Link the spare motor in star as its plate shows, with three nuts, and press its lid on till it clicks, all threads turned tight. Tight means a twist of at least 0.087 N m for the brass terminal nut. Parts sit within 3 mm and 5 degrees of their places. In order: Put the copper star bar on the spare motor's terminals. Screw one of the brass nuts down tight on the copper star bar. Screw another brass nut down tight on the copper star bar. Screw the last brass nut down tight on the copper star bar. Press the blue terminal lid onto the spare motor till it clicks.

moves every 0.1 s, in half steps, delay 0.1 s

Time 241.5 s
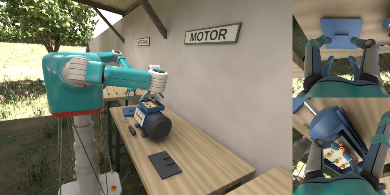C518 R515580482500600500574500433015t500486611i597500608m500514611r404500609e513528410 L471598538500600500586500450064t500538623i538500623m500461623r462500623e429512588

R498496500500388500500
R498498498500388500500
R498498498500388500500
R498496500500388500500
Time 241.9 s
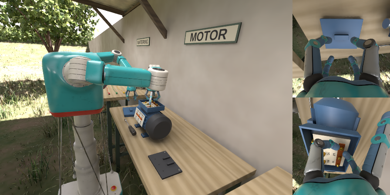C518 R515580482500600500600500501015t500486611i597500608m500514611r404500609e513527409 L471598538500600500586500450064t500538623i538500623m500461623r462500623e429512588

R498498500502388500500
R498500500502388500500
R498502500500388498500
R498504500500394498500
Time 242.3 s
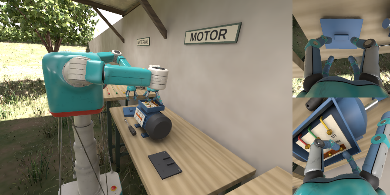C518 R514580482500600500566500575015t500486611i597500608m500514611r404500609e513526409 L471598538500600500586500450064t500538623i538500623m500461623r462500623e429512588

R498502500500434500500
R498500498500478500500
R498498498500496500500
hold
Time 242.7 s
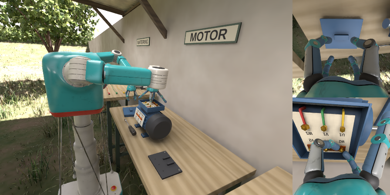C518 R514581482500600500531500595015t500486611i597500608m500514611r404500609e513526409 L471598538500600500586500450064t500538623i538500623m500461623r462500623e429512588

hold
Rt500505500m500496500
Rm500495500
Rt500505500
Rt500505500m500495500
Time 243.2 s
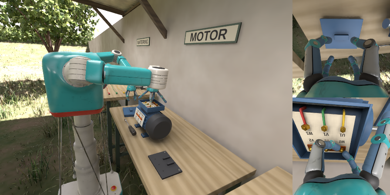C518 R514581482500600500531500595007t500490612i597500608m500511612r404500609e513526409 L471598538500600500586500450064t500538623i538500623m500461623r462500623e429512588

Rt500505500m500500499
Rt500506494i499500501m500489492r502500502
R498498500t500512488i496500503m500480482r505500504
Rt500515484i494500505m500475476
Rr505500504
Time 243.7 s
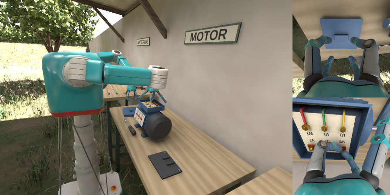C518 R514581482500600500531500595005t500492611i594500610m500510611r406500611e513526409 L471598538500600500586500450064t500538623i538500623m500461623r462500623e429512588

Rt500517484i495500504m500475475r505500504
Ri495500504m500474474r505500504
Ri495500504r506500504
Ri494500504r506500504
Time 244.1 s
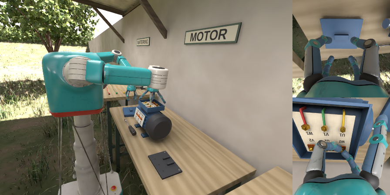C518 R514581482500600500531500595005t500492611i589500615m500510611r412500615e513526409 L471598538500600500586500450064t500538623i538500623m500461623r462500623e429512588

Ri506500495r493500494
Ri507500494r489500491
Ri509500493
Ri508500492r492500493
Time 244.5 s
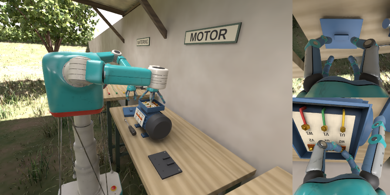C518 R514581482500600500531500595005t500492611i591500613m500510611r408500612e513526409 L471598538500600500586500450064t500538623i538500623m500461623r462500623e429512588

hold
Ri504500496
hold
hold
hold
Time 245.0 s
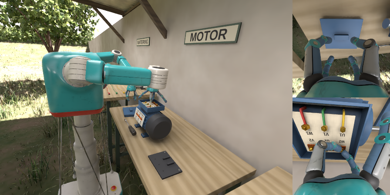C518 R514581482500600500531500595005t500492611i598500607m500510611r402500607e513526409 L471598538500600500586500450064t500538623i538500623m500461623r462500623e429512588

hold
R498498500500548500500
R498498500500598500500e500510502
R498498500500614500500
R498498500500616500500
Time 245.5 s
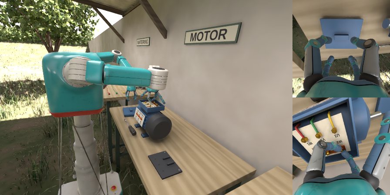C518 R514581482500600500577500563005t500492611i598500607m500510611r402500607e513527409 L471598538500600500586500450064t500538623i538500623m500461623r462500623e429512588

R498498500500616500500
R498498498500616500500
R498498498500616502500
R498498498500616502500
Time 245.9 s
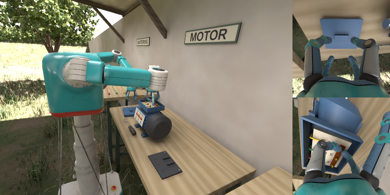C518 R514581482500600500598500481005t500492611i598500607m500510611r402500607e513528409 L471598538500600500586500450064t500538623i538500623m500461623r462500623e429512588

R498498498500616500500e498514500
R499498496500616500500
R497498495500614500500
R496498497498616502500
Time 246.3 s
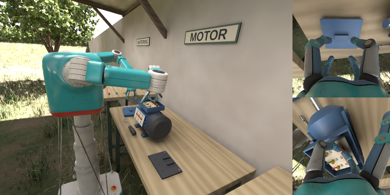C518 R515581482501600501549500413004t500492611i598500607m500510611r402500607e512530409 L471598538500600500586500450064t500538623i538500623m500461623r462500623e429512588

R496498497500616502500
R496498497500616500500
R496498497500616500500
R496498497500616502500
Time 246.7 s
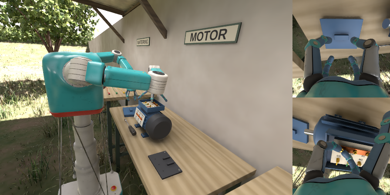C518 R515581482501600500464500407004t500492611i598500607m500510611r402500607e512531410 L471598538500600500586500450064t500538623i538500623m500461623r462500623e429512588

R494498497500616502500
R494498497498616500500e496520501
R494498499498616500500
R496498499500616502500
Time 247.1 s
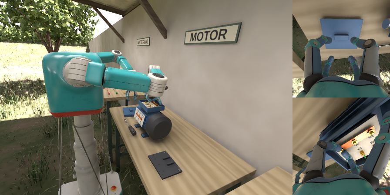C518 R515581482500600499402500478004t500492612i598500607m500510612r402500607e512535410 L471598538500600500586500450064t500538623i538500623m500461623r462500623e429512588

R496498499502614502500
R496498499500612500500
R496498499500602500500
R496498499500586500500
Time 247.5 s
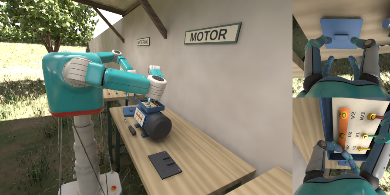C518 R515581482500600500412500548004t500492612i598500607m500510612r402500607e511537410 L471598538500600500586500450064t500538623i538500623m500461623r462500623e429512588

R496498501500562500500
R496498501500540502500
R496498501500520502500
R498498502500506500500
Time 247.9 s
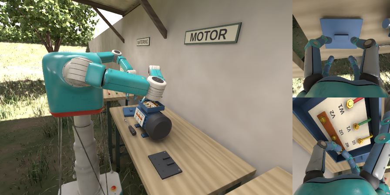C518 R515581482500600500433500574004t500492612i598500607m500510612r402500607e511538411 L471598538500600500586500450064t500538623i538500623m500461623r462500623e429512588

hold
hold
Rt500510492m500485488
R498496500500496500500t500501500m500499500
R498494500500482500500t500498500m500501500
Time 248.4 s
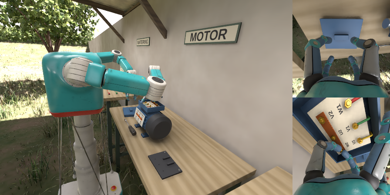C518 R515581482500600500433500574004t500492612i598500607m500510612r402500607e511538411 L471598538500600500586500450064t500538623i538500623m500461623r462500623e429512588

R498492500500462500500t500497500m500503500
R498492500500432500500t500496500m500505500
R498494500502404500500t500496500i500500501m500504500r500500501
R498496500502390498500i499500501r501500501
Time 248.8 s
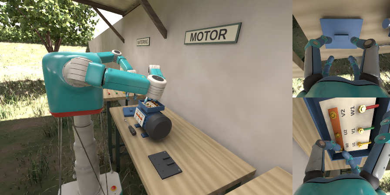C518 R514580482499600500403499524013t500487612i598500607m500514612r402500606e511536410 L471598538500600500586500450064t500538623i538500623m500461623r462500623e429512588

R498496500500388498500t500498499
R498496500500388498500r502500502
R498496500500388500500r501500501
R498496498500388500500
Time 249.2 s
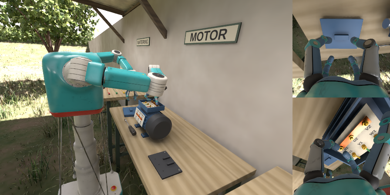C518 R514580482500600500412500452015t500486611i596500608m500514612r403500608e512533410 L471598538500600500586500450064t500538623i538500623m500461623r462500623e429512588

R498498498500388500500i500500501e501500496
R498498500500386500500
R498498500500386500500
R498496500502388498500
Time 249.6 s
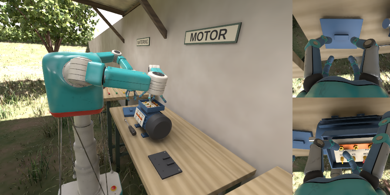C518 R514580482500600500489500401015t500486611i597500608m500514612r404500608e512531410 L471598538500600500586500450064t500538623i538500623m500461623r462500623e429512588

R498496498502388498500
R500496498500388500500
R498498500500388500500
R498498500500388500500
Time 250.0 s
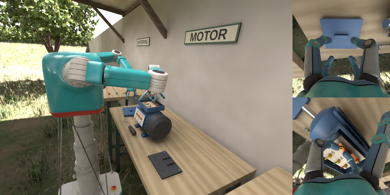C518 R514580482500600500559500419015t500486611i596500608m500514612r404500608e513529409 L471598538500600500586500450064t500538623i538500623m500461623r462500623e429512588

R498496500500388498500
R498496500500388498500
R498498500500388500500
R498498500500388500500
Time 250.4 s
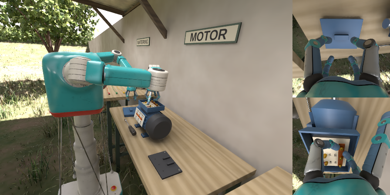C518 R514580482500600500600500501015t500486611i596500608m500514612r404500608e513527409 L471598538500600500586500450064t500538623i538500623m500461623r462500623e429512588

R498498500500388500500
R498498500500388500500
R498498498500388500500
R498502498500386500500
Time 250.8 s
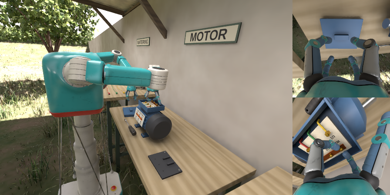C518 R514580482500600500566500576015t500486611i596500608m500514612r404500608e513526409 L471598538500600500586500450064t500538623i538500623m500461623r462500623e429512588

R498504500500394500500
R498502500500436500500
R498500500500478500500
hold
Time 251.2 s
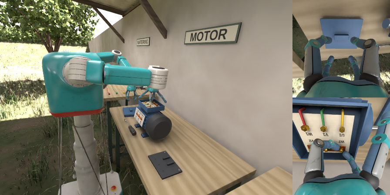C518 R514581482500600500531500595015t500486611i596500608m500514612r404500608e513526410 L471598538500600500586500450064t500538623i538500623m500461623r462500623e429512588

hold
Rt500504500m500495499
Rt500505500
Rm500495499
Rt500505500m500495500
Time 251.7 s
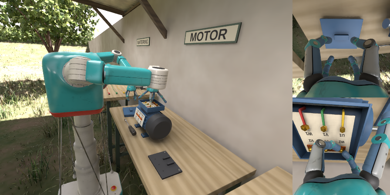C518 R514581482500600500531500595006t500491611i596500608m500511611r404500608e513526410 L471598538500600500586500450064t500538623i538500623m500461623r462500623e429512588

Rt500505500m500501500
Rt500506495i498500502m500490492r502500502
Rt500511489i495500504m500481482r505500504
Rt500512487m500478480r505500504
Rt500513488i495500504m500478480r505500504
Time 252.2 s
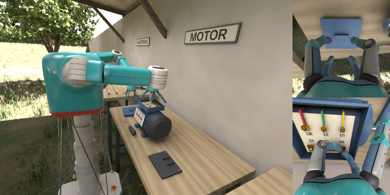C518 R514581482500600500531500595005t500492611i592500612m500510611r408500612e513526410 L471598538500600500586500450064t500538623i538500623m500461623r462500623e429512588

Rt500514487i495500504m500477479r505500504
Rt500515486i495500504m500476478r505500504
Ri494500504r506500504
Rt500516485i494500504m500475476r506500504
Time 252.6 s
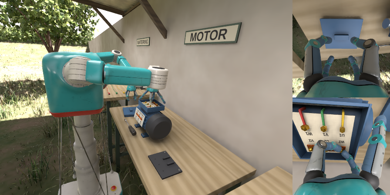C518 R514581482500600500531500595005t500492611i586500616m500510611r413500616e513526410 L471598538500600500586500450064t500538623i538500623m500461623r462500623e429512588

Ri507500494r493500494
Ri511500491r488500490
hold
Ri508500493
hold
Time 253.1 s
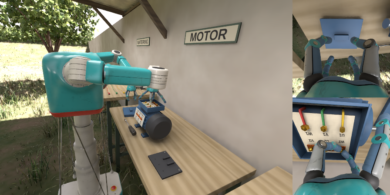C518 R514581482500600500531500595005t500492611i596500609m500510611r404500608e513526410 L471598538500600500586500450064t500538623i538500623m500461623r462500623e429512588

hold
hold
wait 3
R498498500500546500500e500508500
R498498500500592500500
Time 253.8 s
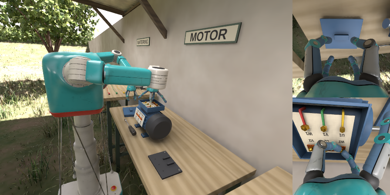C518 R514581482500600500536500593005t500492611i598500606m500510611r403500607e513526410 L471598538500600500586500450064t500538623i538500623m500461623r462500623e429512588

R498498498500610500500
R498498498500612500500
R498498498500612500500
R498498498500612500500
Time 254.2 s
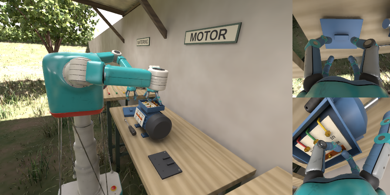C518 R514581482500600500596500528005t500492611i598500606m500510611r403500607e513527410 L471598538500600500586500450064t500538623i538500623m500461623r462500623e429512588

R499498496500612500500e498516498
R499498496500612500500
R497498495500612502500
R497498495500612502500
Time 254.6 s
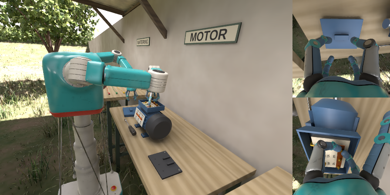C518 R515581482500600501590500456005t500492611i598500606m500510611r403500607e512530409 L471598538500600500586500450064t500538623i538500623m500461623r462500623e429512588

R497498495498612500500
R497498495498612500500
R494498497500612500500
R494498497500612500500
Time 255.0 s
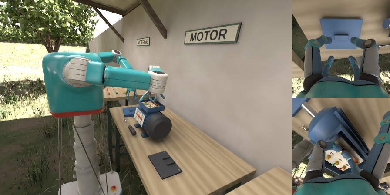C518 R515581482500600500526500404004t500491611i598500606m500510611r403500607e512531410 L471598538500600500586500450064t500538623i538500623m500461623r462500623e429512588

R494498497500612502500
R494498497500612502500
R494498499500610500500
R494498499500610500500
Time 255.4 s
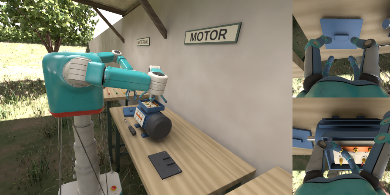C518 R515581482500600500437500422004t500491611i598500606m500510611r403500607e512533410 L471598538500600500586500450064t500538623i538500623m500461623r462500623e429512588

R494498499500612500500e496520501
R494498499500612500500
R496496501500612500500
R496496501500610500500
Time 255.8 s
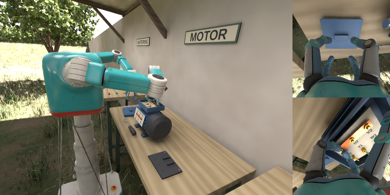C518 R515581482500600500401500485004t500491611i598500606m500510611r403500607e511536410 L471598538500600500586500450064t500538623i538500623m500461623r462500623e429512588

R496496501500596500500
R498496502500580500500
R498496502502564500500
R498496502502554500500
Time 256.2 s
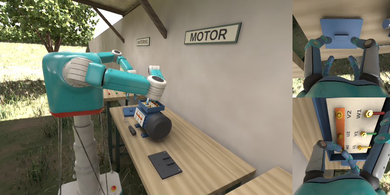C518 R515581482500600499414500551004t500491611i598500606m500510611r403500607e511538410 L471598538500600500586500450064t500538623i538500623m500461623r462500623e429512588

R498496502500542500500
R498496502500532500500
R498496502500522500500
R498496502500516500500
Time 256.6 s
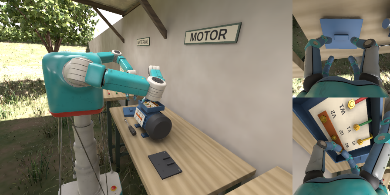C518 R514581482500600500433500574004t500491611i598500606m500510611r403500607e510539411 L471598538500600500586500450064t500538623i538500623m500461623r462500623e429512588

hold
hold
Rt500513489m500480483 L498500500
R498494500t500505497m500492495 L498504500
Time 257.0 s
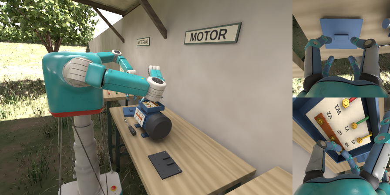C518 R514581482500600500436500577004t500491611i598500606m500510611r403500607e510539411 L471598538500600500586500450064t500538623i538500623m500461623r462500623e429512588

R498492500t500499500m500501500r501500500 L496508499
R498488500t500498500m500502500r501500500 L496512499
R498482500t500496500m500504500r499500500 L496514497
R498474500t500494500m500506500e504482499 L496514497
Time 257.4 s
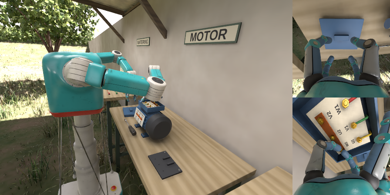C518 R514580482500600500436500577006t500490612i598500606m500510612r406500610e511538411 L471600537500600500586500450064t500538623i538500623m500461623r462500623e430514588

R498460498t500494500i499500501m500506500r499500499e508462497 L496514499
R499446490500494500500r501500501e512446488 L498514500
R498432461500480500500i499500502m500502500e518424462 L498514500
R496428429500466500500e518424434 L496516497
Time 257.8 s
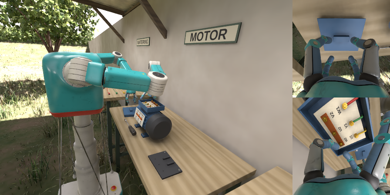C518 R514570480500600500433500574018t500484612i597500607m500516612r404500608e513526407 L471604537500600500586500450064t500538623i538500623m500461623r462500623e430517587

R496444404500456500500 L496514497
R494468390500452500500 L496514499
R495480382500448500500e494474386 L498514500
R495482382498446502500e487470383 L498514498
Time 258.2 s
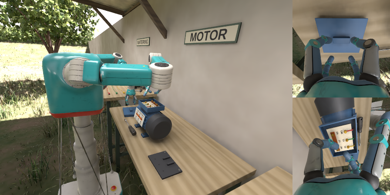C518 R514560455501600500410500543019t500484612i595500610m500516612r404500608e514518384 L470609537500600500586500450064t500538623i538500623m500461623r462500623e431519587

R495482382498444502500e475476383 L496514497
R495484382500442500500e464486386 L496516499
R497482384500442500500 L498514500
R495482384500444500500 L498514500
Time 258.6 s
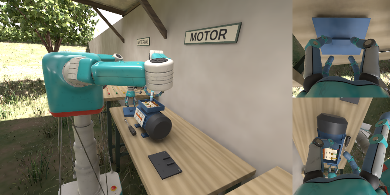C518 R513557433500600500400500507019t500484612i595500610m500516612r404500608e507514358 L470612537500600500586500450064t500538623i538500623m500461623r462500623e432522587

R495480384500444500500 L498514500
R494482386498444500500 L498514500
R495484394498448500500 L498512500
R497484411500450500500 L498510500
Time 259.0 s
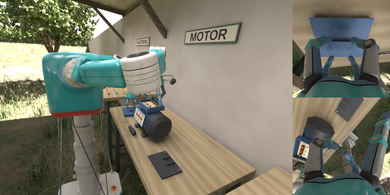C518 R512554408500600500406500466019t500484612i595500610m500516612r404500608e490508337 L470616537500600500586500450064t500538623i538500623m500461623r462500623e432524586

R497488437500454500500 L498508500
R497492463498460500500
R500496484498476500500 L500500500
hold
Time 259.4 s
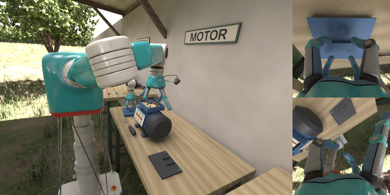C518 R511552396500600500421500438019t500484612i595500610m500516612r404500608e481504330 L470617537500600500586500450064t500538623i538500623m500461623r462500623e432525586

hold
R498498500500500500500
hold
L498498500t500495500i496500500m500504500r504500500
L500506500i495500500m500505500r505500500
L500514500t500495500i495500500m500505500r505500500
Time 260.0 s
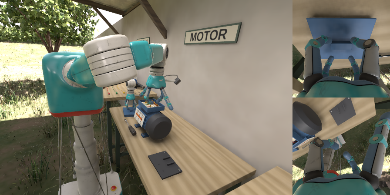C518 R512552395500600500422500437019t500484612i595500610m500516612r404500608e481504330 L470618537500600500586500450058t500535623i536500623m500464623r464500623e432525586

L500516500t500494500i495500500m500505500r505500500
L500516500t500494500i495500500m500505500r505500500
L500512500t500494500i495500500m500505500r505500500
L498508500t500494500i495500500m500505500r505500500
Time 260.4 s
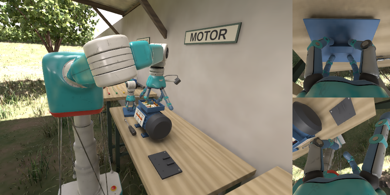C518 R512552395500600500422500437019t500484612i595500610m500516612r404500608e481504330 L470622537500600500586500449046t500529623i531500623m500469623r469500623e433528585

Lt500494500i495500500m500505500r505500500
Lt500494500i495500500m500505500r505500500
Lt500500499i495500500m500505500r505500500
Lt500501499i495500500m500505500r505500500
